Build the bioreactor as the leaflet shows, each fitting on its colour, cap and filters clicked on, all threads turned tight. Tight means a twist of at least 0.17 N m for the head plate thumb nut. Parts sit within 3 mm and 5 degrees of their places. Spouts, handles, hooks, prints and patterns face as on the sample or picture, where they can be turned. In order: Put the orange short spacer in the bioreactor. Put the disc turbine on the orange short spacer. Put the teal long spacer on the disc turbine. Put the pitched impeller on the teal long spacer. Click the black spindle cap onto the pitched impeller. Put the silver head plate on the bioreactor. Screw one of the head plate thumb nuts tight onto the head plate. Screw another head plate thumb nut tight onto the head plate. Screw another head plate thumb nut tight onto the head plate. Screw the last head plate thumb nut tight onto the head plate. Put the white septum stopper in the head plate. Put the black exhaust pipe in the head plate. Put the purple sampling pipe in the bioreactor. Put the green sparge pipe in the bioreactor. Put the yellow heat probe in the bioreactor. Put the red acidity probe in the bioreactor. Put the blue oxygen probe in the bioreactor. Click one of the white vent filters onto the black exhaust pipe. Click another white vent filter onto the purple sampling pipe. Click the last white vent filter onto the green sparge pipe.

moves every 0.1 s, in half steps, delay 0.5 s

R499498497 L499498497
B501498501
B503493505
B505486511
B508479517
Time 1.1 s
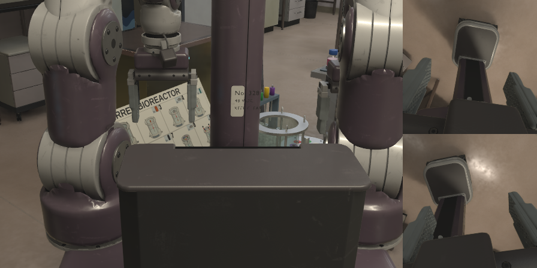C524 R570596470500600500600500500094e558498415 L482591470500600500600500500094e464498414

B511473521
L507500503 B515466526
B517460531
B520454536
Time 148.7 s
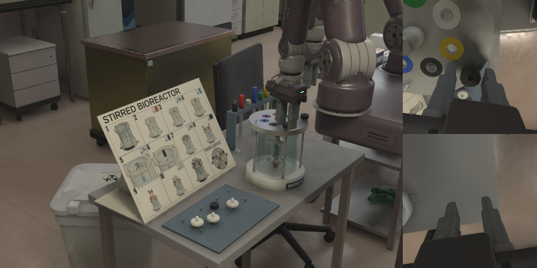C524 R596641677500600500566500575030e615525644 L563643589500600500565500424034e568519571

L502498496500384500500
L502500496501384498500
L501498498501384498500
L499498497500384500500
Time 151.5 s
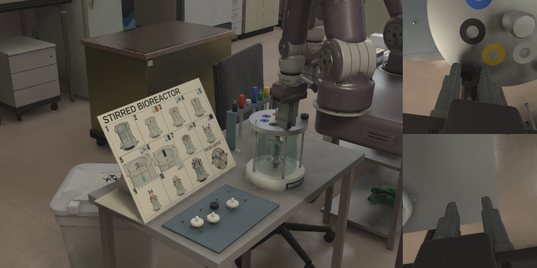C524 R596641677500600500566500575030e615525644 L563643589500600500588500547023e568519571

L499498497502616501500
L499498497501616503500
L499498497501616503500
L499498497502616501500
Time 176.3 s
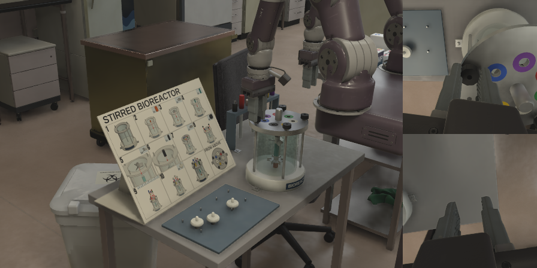C524 R596641677500600500566500575030e614524644 L542642601500600500583500555022e557524571

L500498500502618501500
L500498500502616501500
L500498500502616501500
L500498500502616501500
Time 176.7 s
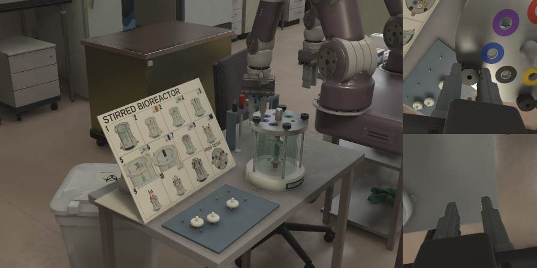C524 R596641677500600500566500575030e614524644 L542642601500600499597500475022e557524571

L500498500502616501500
L500498500502616501500
L500498500502616501500
L500498500502608501500
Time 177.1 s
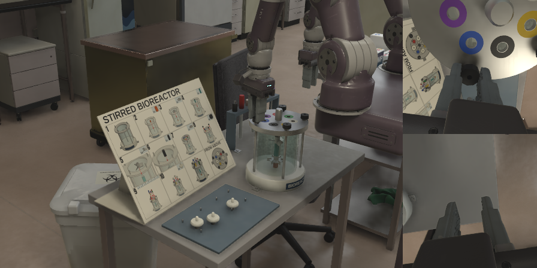C524 R596641677500600500566500575030e614524644 L542642601500600499546499411022e557524571

L500498500502570501500
hold
hold
hold
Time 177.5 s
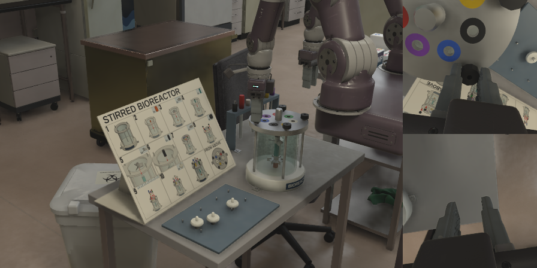C524 R596641677500600500566500575030e614524644 L542642601500600499465499406022e557524571

L500502500502500501511
L500504500502492501500
L501504498502452501500
L502502496501410498500
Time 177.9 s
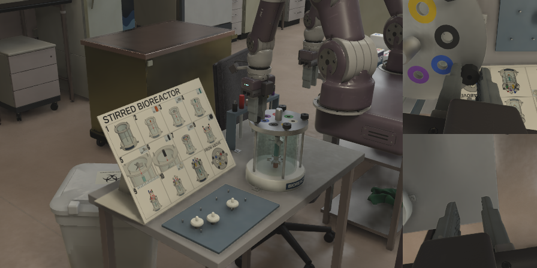C524 R596641677500600500566500575030e614524644 L542642601500600499423500436022e557524571

L502498496501390498500
L500498496500386500500
L500498496500384500500
L502500496500384500500
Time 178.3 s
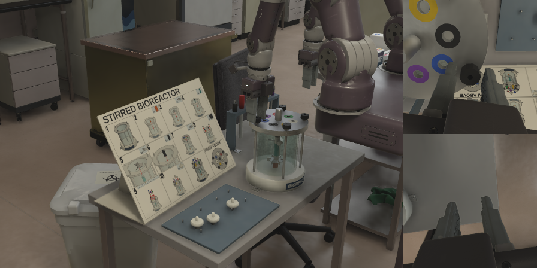C524 R596641677500600500566500575030e614524644 L542643601500600500426500432033e557524572

L501500498500384500500
L501498498500384500500
L501498498501384498500
L502498496501384498500
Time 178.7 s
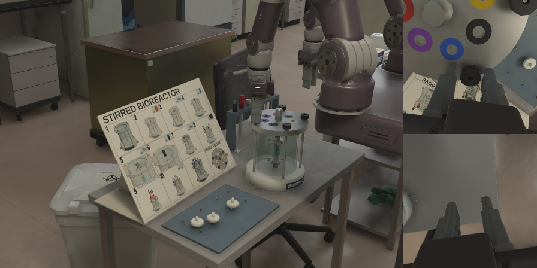C524 R596641677500600500566500575030e614524644 L542643601500600500495500400033e557524572

L500498496500384500500
L499498497500386500500
L501498498500386500500
L501500498501384498500
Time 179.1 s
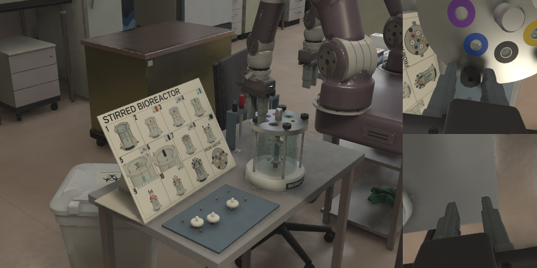C524 R596641677500600500566500575030e614524644 L542643601500600500571500430033e557524572

L501500498501384498500
L501498498500384500500
L502498496500384500500
L502498496500384500500
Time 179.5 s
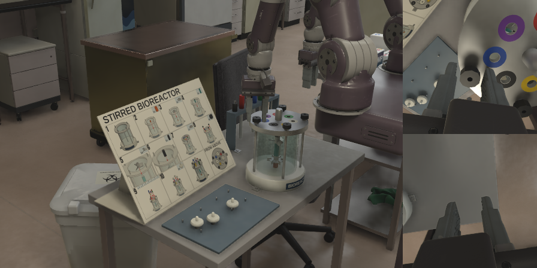C524 R596641677500600500566500575030e614524644 L542643601500600500600500505033e557524571

L499498497500386500500
L499498497502386501500
L501500498503384499500
L502500496501392498500
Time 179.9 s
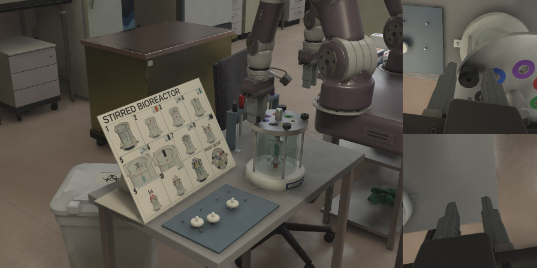C524 R596641677500600500566500575030e614524644 L542643601500600500563500578033e557524572

L501498498500430500500
hold
hold
L501498498500500500466
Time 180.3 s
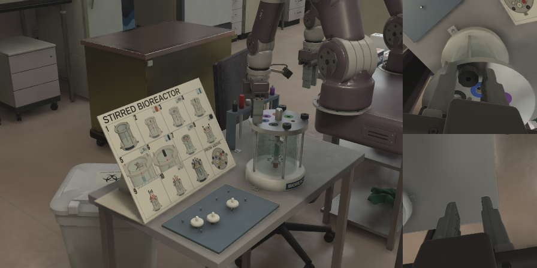C524 R596641677500600500566500575030e614524644 L542643601500600500485500599033e557524571

hold
hold
hold
hold
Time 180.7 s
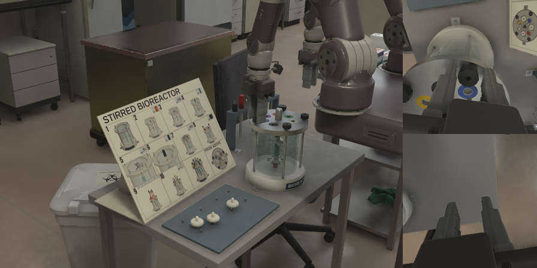C524 R596641677500600500566500575030e614524644 L542643601500600500446500584033e557524572

L498498499
L498498499502508501500
L498498499502548501500
L498498499502590501500
L498498499502612501500
L498498499502616501500
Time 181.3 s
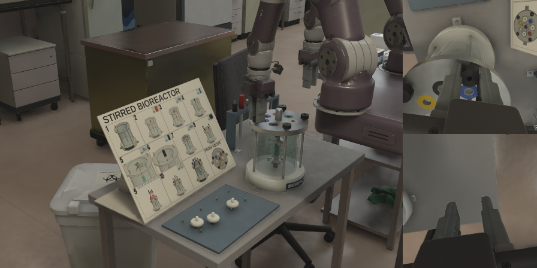C524 R596641677500600500566500575030e614524644 L542643601500600499446501584023e557524572

L498498499502618501500
L498498499502618501500
L498498499502618501500
L500498500500618500500
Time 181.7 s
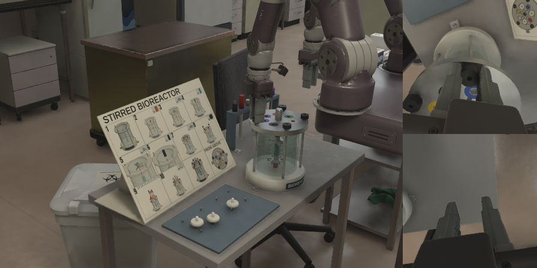C524 R596641677500600500566500575030e614524644 L542643601500600499476501597023e557524572

L500498500500618500500
L500498500500616500500
L500498500500616500500
L500498500500618500500
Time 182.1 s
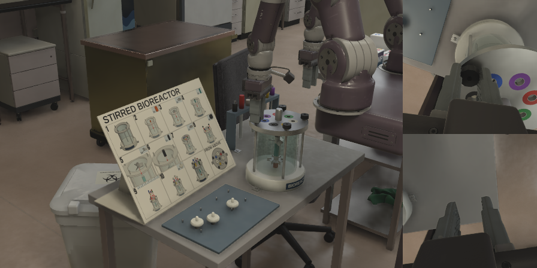C524 R596641677500600500566500575030e614524644 L542643601500600499555501583023e557524571

L500498500500618500500
L500498500500618500500
L500498500500618500500
L500498500500618500500
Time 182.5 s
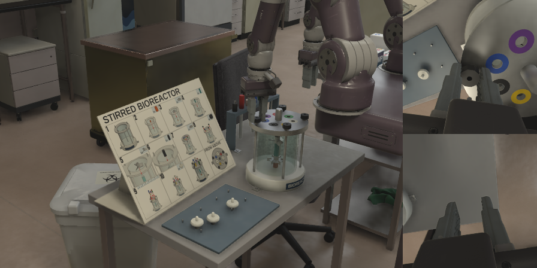C524 R596641677500600500566500575030e614524644 L542643601500600500599500515023e557524571

L500498500500618500500
L500498500499616502500
L500498500499616502500
L500498500501618503500
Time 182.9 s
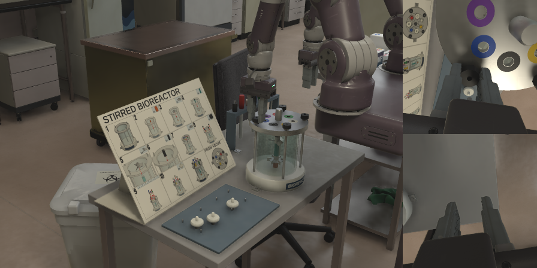C524 R596641677500600500566500575030e614524644 L542643601500600500577500436023e557524571

L500498500501618503500
L500498500499608502500
L501498498500570500500
hold
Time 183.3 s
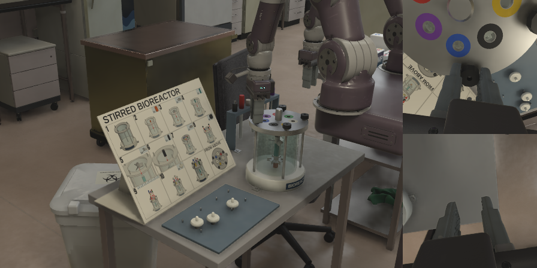C524 R596641677500600500566500575030e614524644 L542643601500600500504500400023e557525571

hold
hold
L501498498502500501510
hold
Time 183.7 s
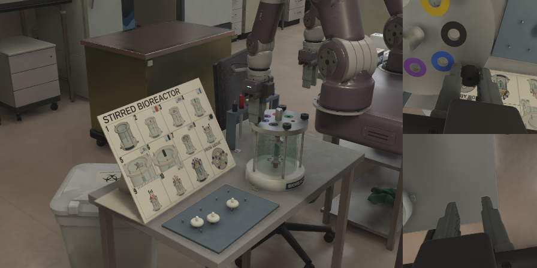C524 R596641677500600500566500575030e614524644 L542643601500600500430500429023e557525571

L501498498
hold
L499498497500474500500
L499498497500430500500
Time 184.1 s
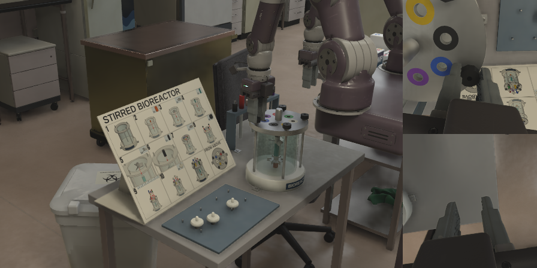C524 R596641677500600500566500575030e614524644 L542643601500600500422500438023e557525571

L501498498500398500500
L502498496500386500500
L502498496501384498500
L501500498501384498500
L501500498500384500500
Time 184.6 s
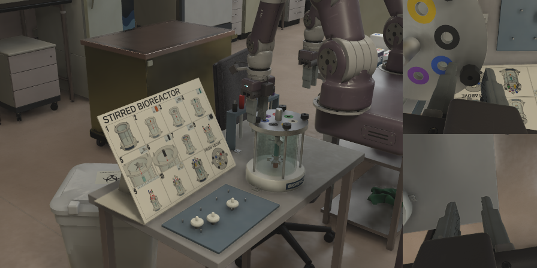C524 R596641677500600500566500575030e614524644 L542643601500600500426500433033e557524571

L501498498500384500500
L501498498501384498500
L499498497501384498500
L500498496500384500500
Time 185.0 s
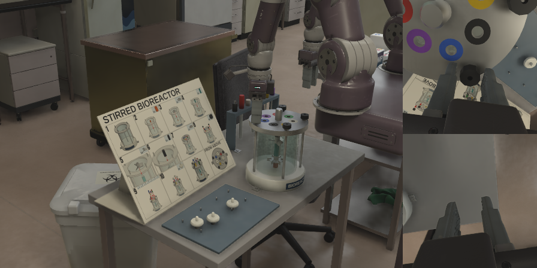C524 R596641677500600500566500575030e614524644 L542643601500600500494500400033e557524571

L502498496500384500500
L501500498501384498500
L501500498501384498500
L501498498501384498500
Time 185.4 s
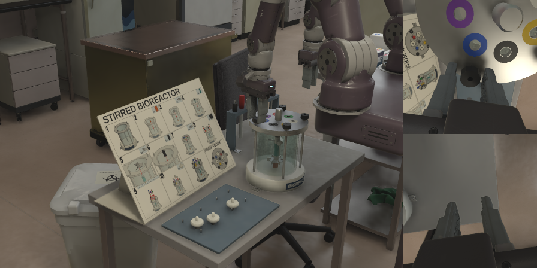C524 R596641677500600500566500575030e614524644 L542643601500600500570500429033e557524571

L501498498500384500500
L499498497500384500500
L502498496500384500500
L502498496501384498500
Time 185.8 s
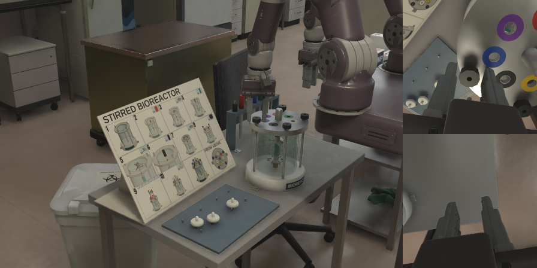C524 R596641677500600500566500575030e614524644 L542643601500600500600500504033e557524571

L501498498501384498500
L499498497500384500500
L499498497500384500500
L501500498502408501500
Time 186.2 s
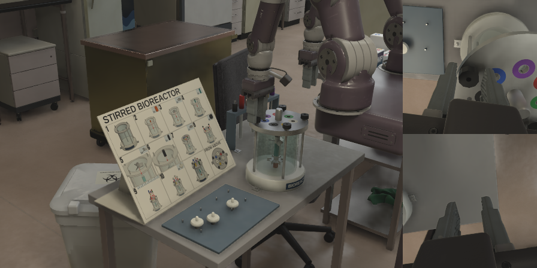C524 R596641677500600500566500575030e614524644 L542643601500600500564500577033e557525571

L501500498502452501500
hold
hold
L501498498500502500467
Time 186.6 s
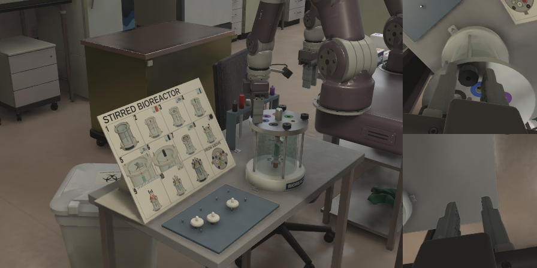C524 R596641677500600500566500575030e614524644 L542643601500600499485501599033e557524571

hold
hold
hold
L500498500502526501500
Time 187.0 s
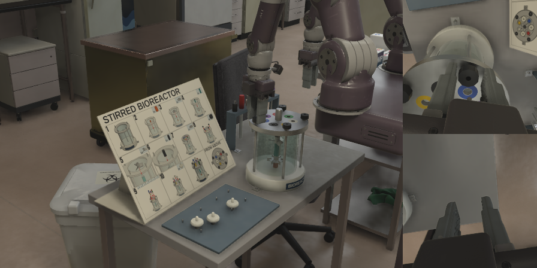C524 R596641677500600500566500575030e614524644 L542643601500600500446500584033e557525571

L500498500502570501500
L500498500502602501500
Re501500498 L500498500500614500500e496496505
L500498500500616500500
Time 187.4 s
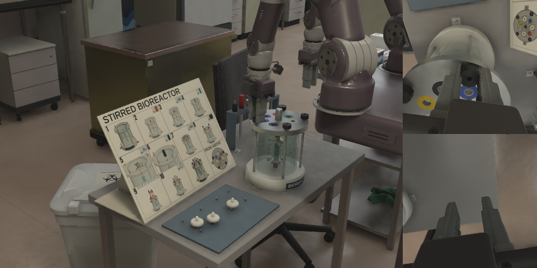C524 R596641677500600500566500575030e614524644 L542643601500600499447500585024e557525571

L500498500502618501500
L500498500502618501500
L500498500500616500500
L500498500500616500500
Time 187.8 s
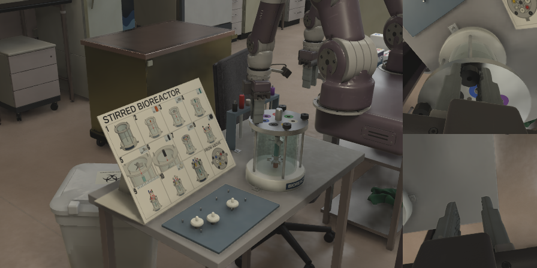C524 R596641677500600500566500575030e614524644 L542643601500600500496500600024e557525571

L500498500502616501500
L500498500502616501500
L500496500502616501500
L500496500502616501500
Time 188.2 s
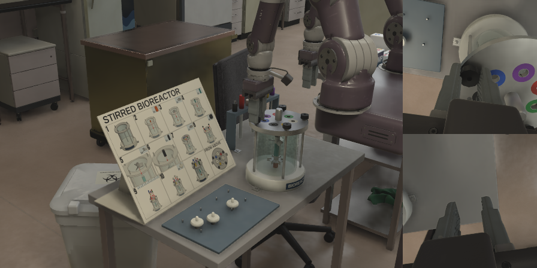C524 R596641677500600500566500575030e615524644 L542643601500600500572500570024e556524572

L500496500502616501500
L500496500502616501500
L500496500502616501500
L500496500502616501500
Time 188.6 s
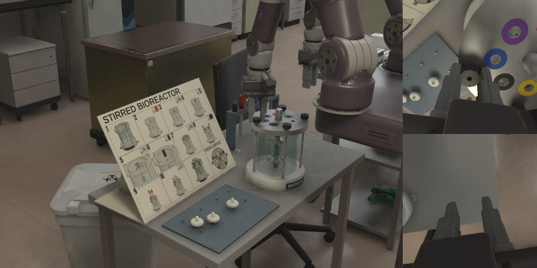C524 R596641677500600500566500575030e615524644 L542643601500600500600500493024e556524572

L500496500502616501500
L500496500502616501500
L500496500502616501500
L500496500502616501500
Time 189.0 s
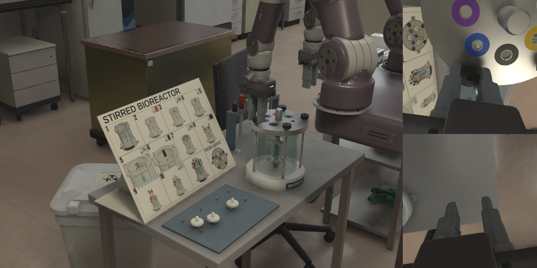C524 R596641677500600500566500575030e615524644 L542643601500600500562499421024e556524572

L500496500502616501500
L500496500502592501500
L500496500502546501500
L500496500502514501500
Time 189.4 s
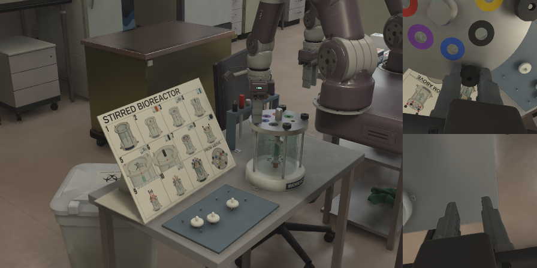C524 R596641677500600500566500575030e615524644 L542643601500600499483499401024e556524572

hold
hold
L500496500502498501510
hold
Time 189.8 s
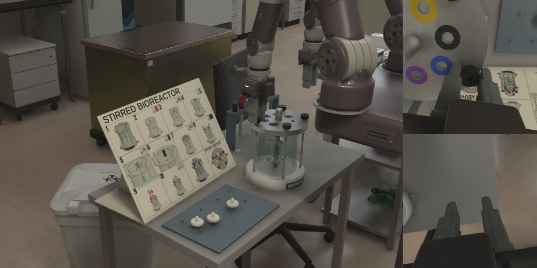C524 R596641677500600500566500575030e615524644 L542643601500600499423500436024e557525572

hold
hold
L500500496500474500500
L500498496500432500500
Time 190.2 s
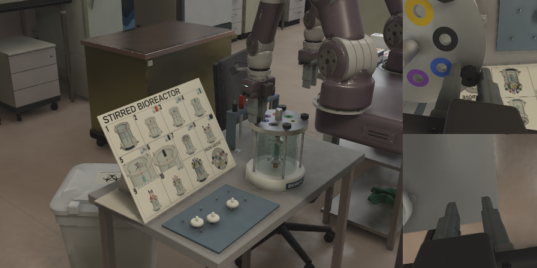C524 R596641677500600500566500575030e615524644 L542643601500600499421500439025e557525572

L502498496500400500500
L501498498501390498500
L501500498501388498500
L501498498500386500500
L501498498500386500500
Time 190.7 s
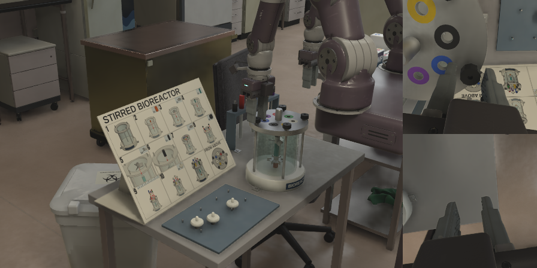C524 R596641677500600500566500575030e615524644 L542643601500600500426500433034e557524572

L501498498500388500500
L500500496500388500500
L500498496500388500500
L501498498500386500500
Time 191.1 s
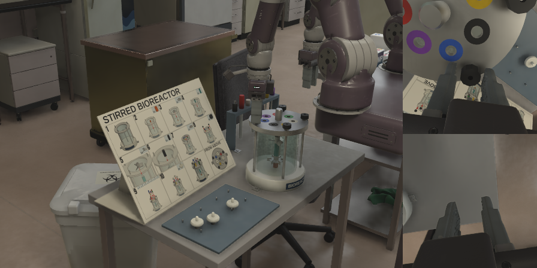C524 R596641677500600500566500575030e615524644 L542643601500600500491500400034e556524572

L501498498500386500500
L501498498501388498500
L501498498503388499500
L499498497500386500500
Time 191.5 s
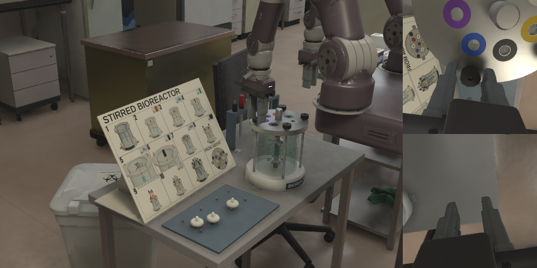C524 R596641677500600500566500575030e615524644 L542643601500600500567500425034e557524572

L500500496500386500500
L501500498500388500500
L501498498501388498500
L501498498503388499500
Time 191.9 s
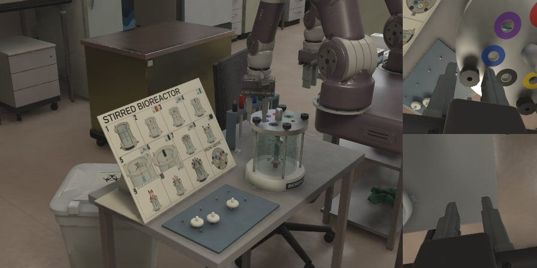C524 R596641677500600500566500575030e615524644 L542643601500600500600500497034e557524572

L502498496502386501500
L502498496500386500500
L501498498501388498500
L499498497501412498500
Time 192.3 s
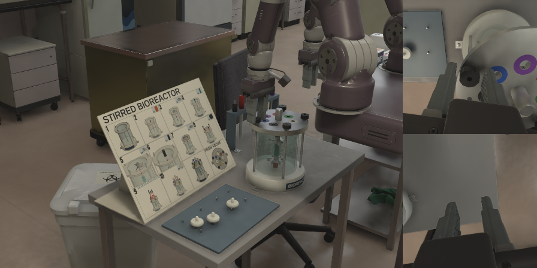C524 R596641677500600500566500575030e615524644 L542643601500600500570501571034e557524572

L499498497500454500500
hold
hold
L501500498500502500466
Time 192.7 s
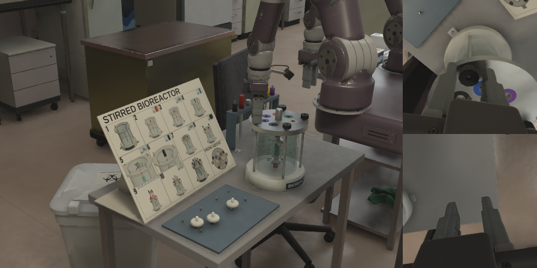C524 R596641677500600500566500575030e615524644 L542643601500600500497500600034e557524572

hold
L500498500
hold
L500498500502524501500
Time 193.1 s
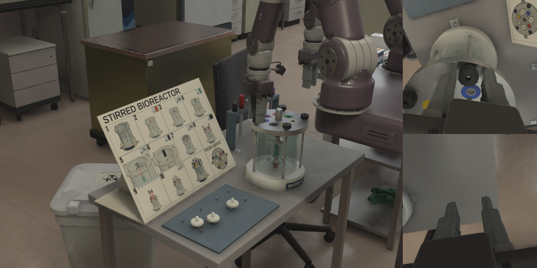C524 R596641677500600500566500575030e615524644 L542643601500600500457500590034e557524572

L500498500502568501500
L500498500502602501500
L500498500502614501500
L500498500502616501500
